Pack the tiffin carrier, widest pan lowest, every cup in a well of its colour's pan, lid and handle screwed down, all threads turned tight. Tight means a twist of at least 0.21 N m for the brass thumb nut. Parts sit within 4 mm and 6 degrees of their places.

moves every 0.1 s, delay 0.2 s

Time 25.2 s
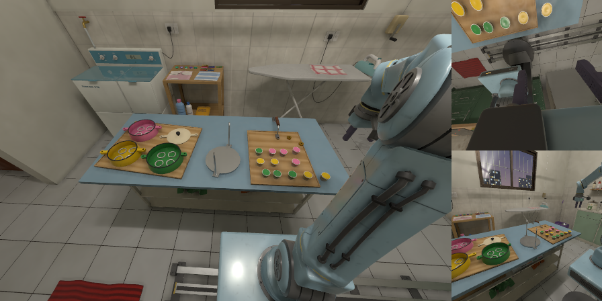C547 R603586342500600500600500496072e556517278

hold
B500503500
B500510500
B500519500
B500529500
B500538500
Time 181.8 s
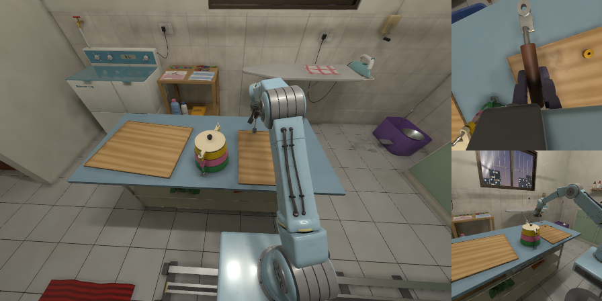C547 R537623432506588548599501484019e535549331

R460487468
R459486468500502500500
R459486469501503500500
R460487470501503500500
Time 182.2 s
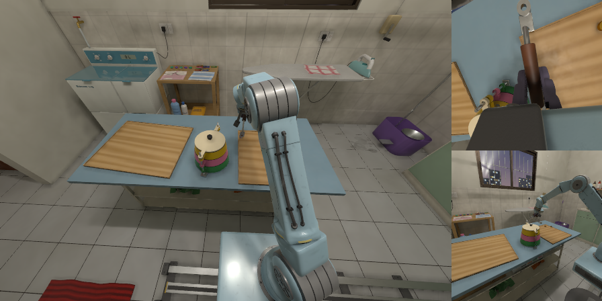C547 R519617417508588548598502481019e523540318

R459487470500503500500
R459486470500503500500
R458486469501503500500
R460487470501503500500
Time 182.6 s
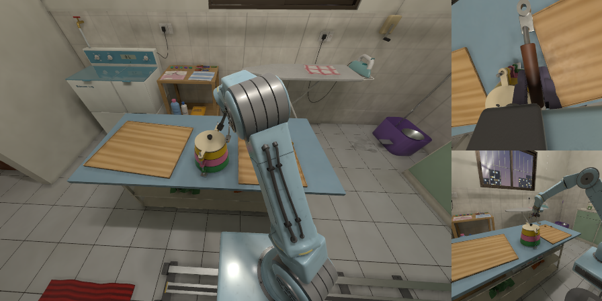C547 R502611404510587548597502476019e513535306

R460490471501503500500
R463492473500503500500
R473497480500502500500
R486502490
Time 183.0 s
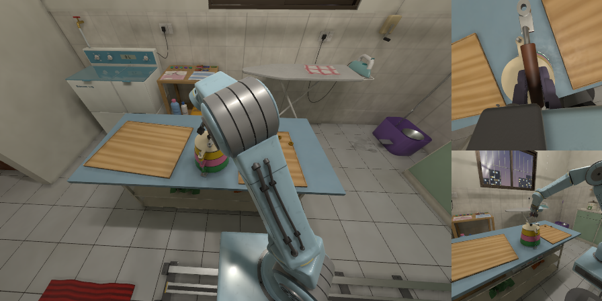C547 R484605390512586549596502472019e504532294

R494504496
R498503499
hold
hold
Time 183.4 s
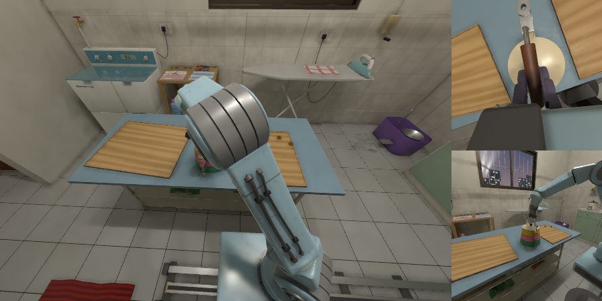C547 R477605384513586549595502470019e501532290

hold
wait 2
R500504499500501500500
R501508499
R501509500
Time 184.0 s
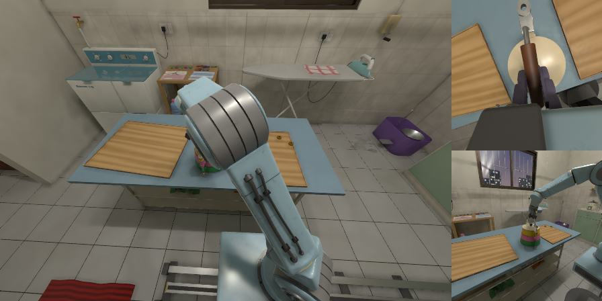C547 R477606384513586549595502470019e501532290

R501508500
R500510500
R499511499
R500511499
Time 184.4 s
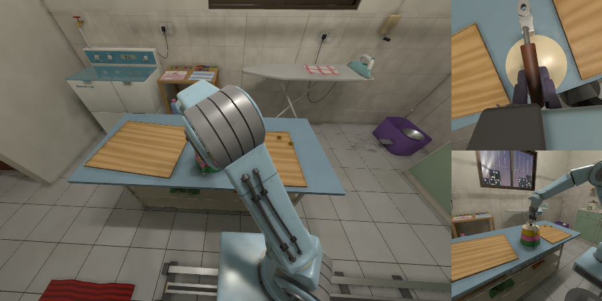C547 R477609384513586549595503469019e500533290

R500510500
R500508500
R500505500
R500502500
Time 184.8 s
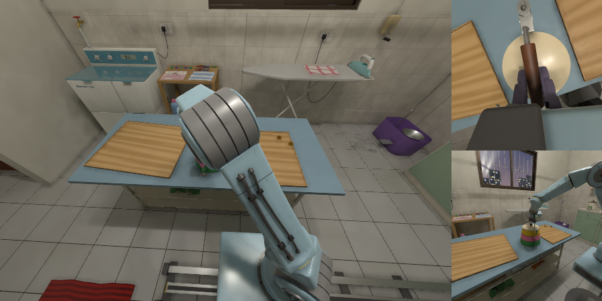C547 R477614384513586549595502469019e498535291

hold
hold
R500500500
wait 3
R500500500500500500510
hold
hold
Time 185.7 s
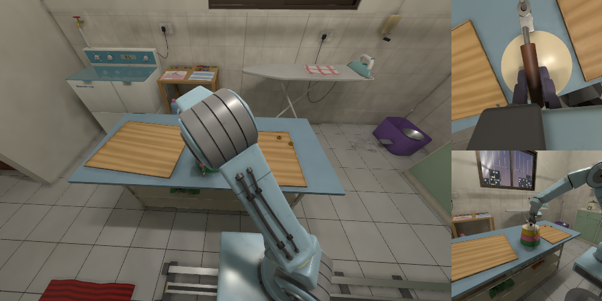C547 R477615384513586548595502469019e498535292

hold
hold
hold
R498494496
R497486492
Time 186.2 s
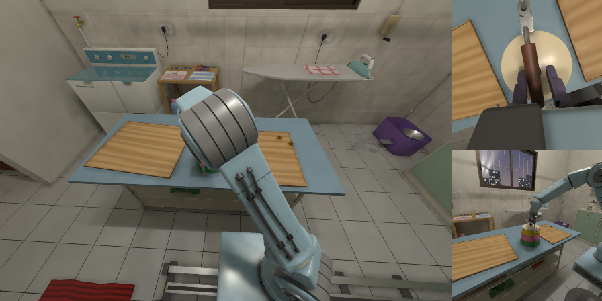C547 R477615384513586548595502469029e498535292

R498479490499500500500
R504477493498499501500
R519484503494497502500
R536492513490494502500
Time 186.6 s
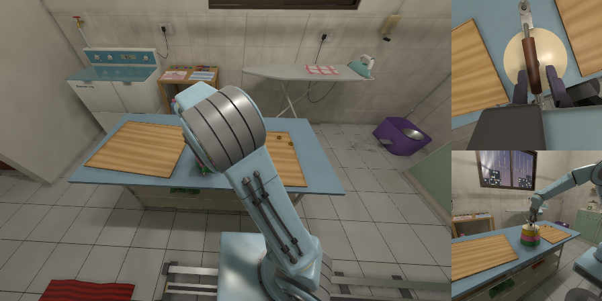C547 R476609381513587547595502470029e500533289

R546500521488493502500
R548505521488493503511
R549509521488494503500
R550511521490495502500
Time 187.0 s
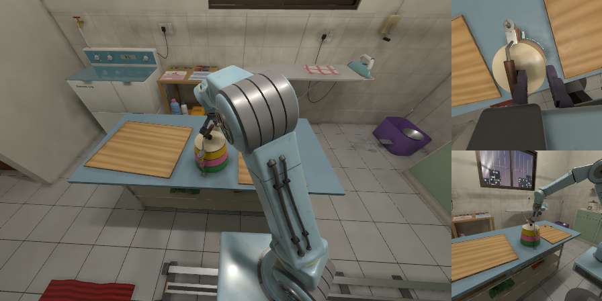C547 R491606387507593535597501477029e511529295

R548512521493496501500
R549513521495497500500
R548513521496498500500
R548513521496498500500
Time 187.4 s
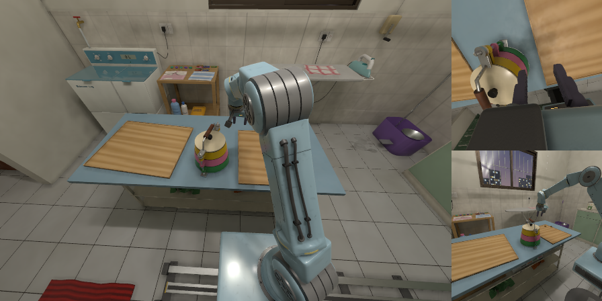C547 R513611396502597523599501484040e522532308

R548514521496498500500
R548514521496498501500
R548515521496498501500
R548516521496498500500
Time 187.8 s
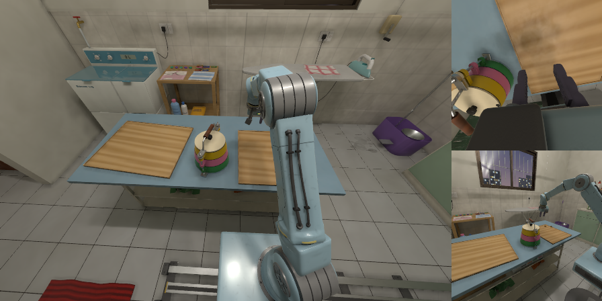C547 R534617406502599517599501487040e531538319

R546518520497498500500
R547521520497498500500
R545525519496498500500
R542528518496498500500
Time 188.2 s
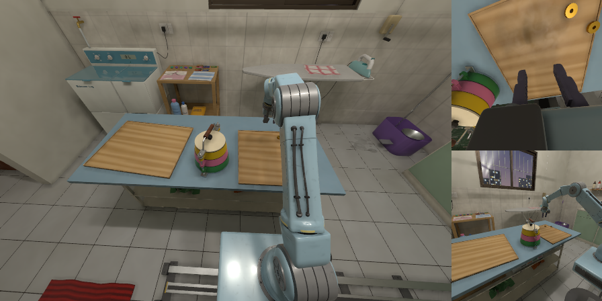C547 R554624415500599511600501491040e543548331

R539533517496498500500
R535538515496498500500
R526543512496498501500
R518543508497498501500
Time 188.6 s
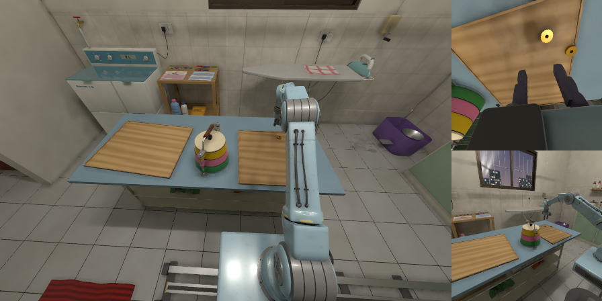C547 R572637423500600504600500494040e554563343

R510535504498498500500
R503522501
R500510499
R501506500
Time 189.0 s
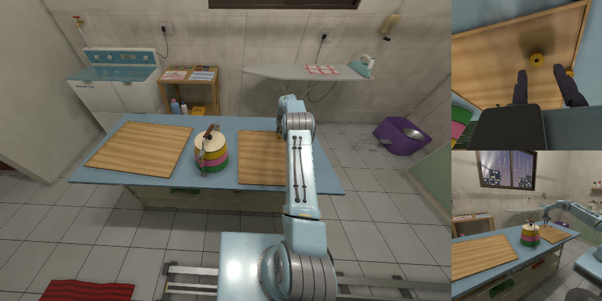C548 R579654426499600500600501497040e561580350

hold
hold
hold
hold
R500507500
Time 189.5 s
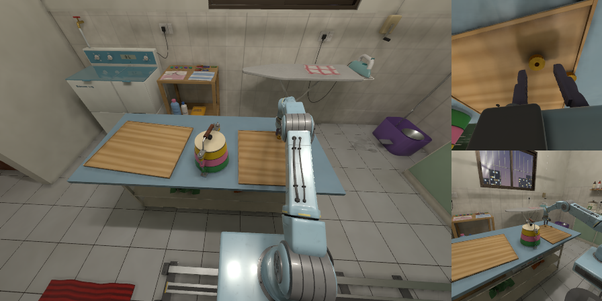C547 R579656426499600500600501497040e561581350

R500514500499500500500
R501517500
R502515499
R502510499
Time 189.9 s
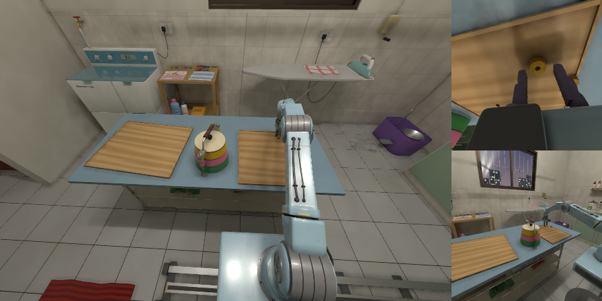C547 R579660426499600499600501497040e561583351

R501505500
hold
hold
R499501500500500500479
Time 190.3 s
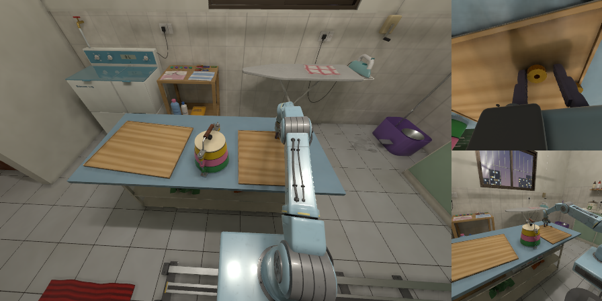C547 R580663426499600499600501497040e562585352

hold
R500500500
hold
hold
hold
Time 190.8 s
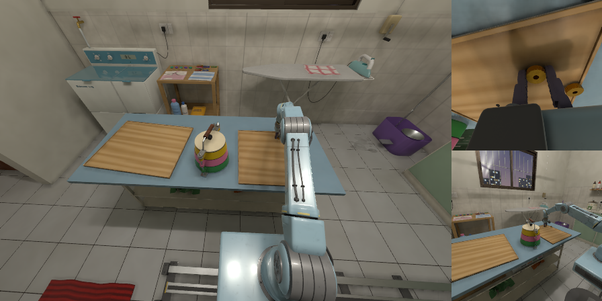C547 R580664426499600499600501497028e562586352

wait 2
R500492500500499500500
R499482500500496500500
R498468500500485500500
R496458499500473500500
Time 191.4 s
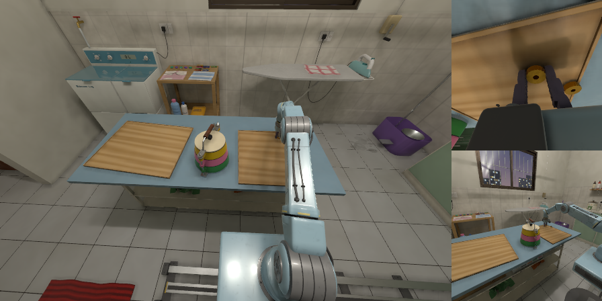C547 R580661426499600499600501498027e562585351

R491454498500467500500
R485454497500465500500
R476460496500465500500
R467467494500465501500
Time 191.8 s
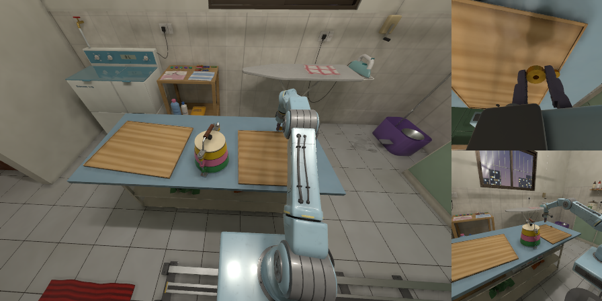C547 R577643426500600500592500538027e562576348

R459476492500465501500
R455483491500464500500
R453487491500464500500
R453488491500465500500
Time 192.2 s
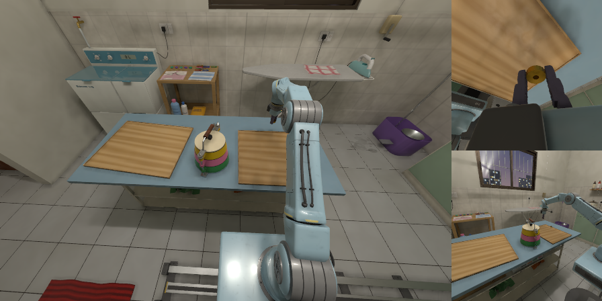C547 R562630423499600500560501580027e557565343

R454488491500467500500
R454488491500468500500
R451488491500467501500
R450487490500465501500
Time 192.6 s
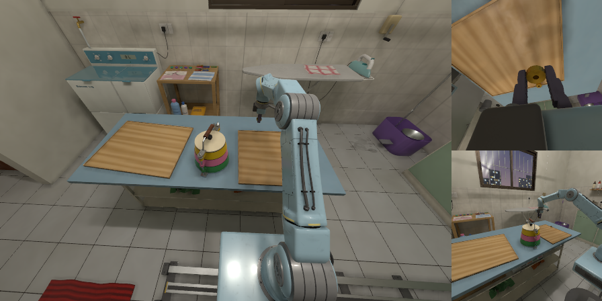C547 R541625418500600500512500599027e549558339

R450487490500465500500
R448487490500464500500
R448487490500464500500
R449487490500465501500
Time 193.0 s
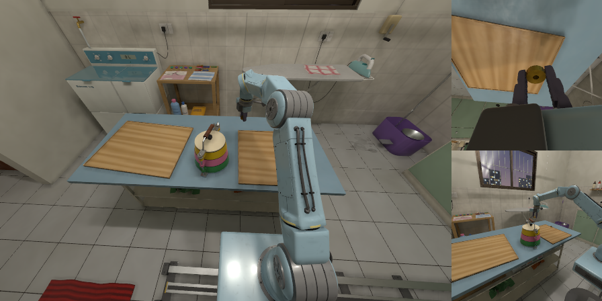C547 R520619414499600500461500592027e542554336

R451489490500467501500
R455492491500469500500
R467496493500477500500
R479499496500485500500
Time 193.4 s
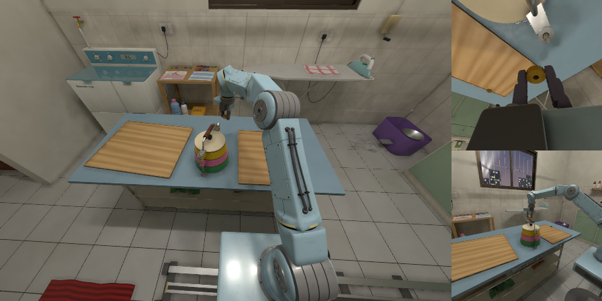C547 R498614409499600500420499560027e533554335

R491501499499493500500
R497502500
hold
hold
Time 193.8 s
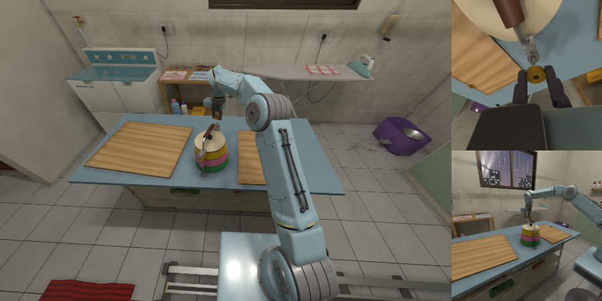C547 R490614407499600499410500543027e528556335

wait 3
R500506499501500500500
R500511499
R500511500
R500510500
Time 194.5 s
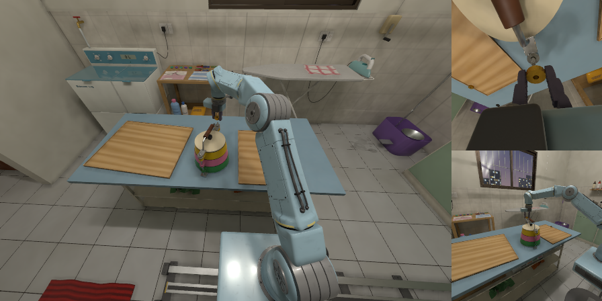C547 R490615407499600499410500543027e528556335

R501509500
R501509500
R500509500
R499507500
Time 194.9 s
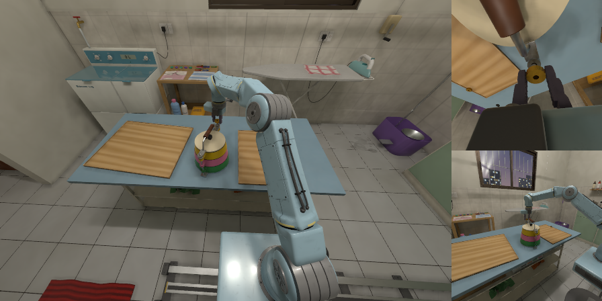C547 R490620407499600500410499543027e529556336

hold
R499501499
hold
hold
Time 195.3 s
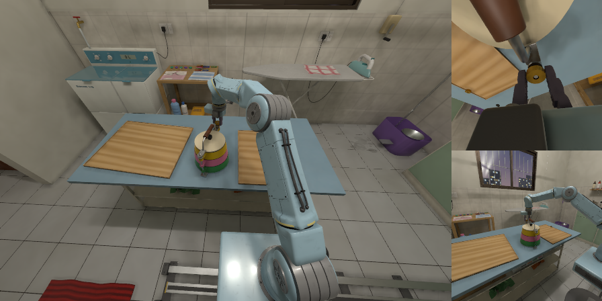C547 R490622407499600500410499543027e529557336

R498500498500513500500
R497498497500527500500
R495498496500539500500e488496494
R494498496500548500500e485496493
R493498497500551500500
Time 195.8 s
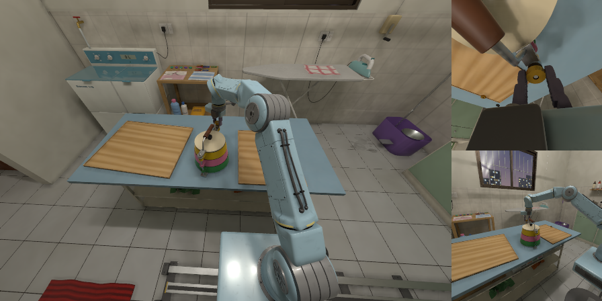C547 R490622406499600500425500566027e528556336

R493498498500552500500
R493498499500553500500
R492498500500555500500
R493498502500555500500
